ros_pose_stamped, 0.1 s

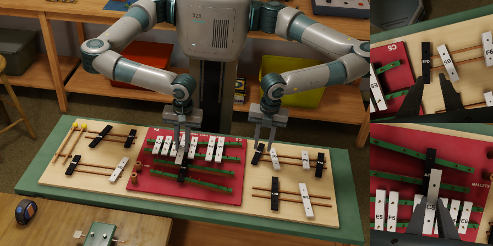R 593 -30 915, 0 -1 -100, 0 -100 1, 21. L 528 253 910, 1 -1 -100, 8 100 -1, 35. Base. Camera 1650 160 1909, -76 -13 -64, -18 98 1
right_pose: {position: {x: 0.5931, y: -0.0300, z: 0.9147}, orientation: {x: 1.000, y: -0.002, z: -0.002, w: 0.006}}
right_gripper: {position: 0.0214}
left_pose: {position: {x: 0.5278, y: 0.2532, z: 0.9097}, orientation: {x: 0.042, y: 0.999, z: -0.003, w: 0.003}}
left_gripper: {position: 0.0352}
base: {forward: 0.0000, left: 0.0000, turn_left: 0.000}

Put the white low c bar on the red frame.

right_pose: {position: {x: 0.5634, y: 0.0533, z: 0.9147}, orientation: {x: 1.000, y: -0.001, z: -0.002, w: 0.004}}
right_gripper: {position: 0.0002}
left_pose: {position: {x: 0.5248, y: 0.3330, z: 0.9094}, orientation: {x: 0.055, y: 0.998, z: -0.003, w: -0.002}}
base: {forward: -0.0001, left: 0.0003, turn_left: 0.000}
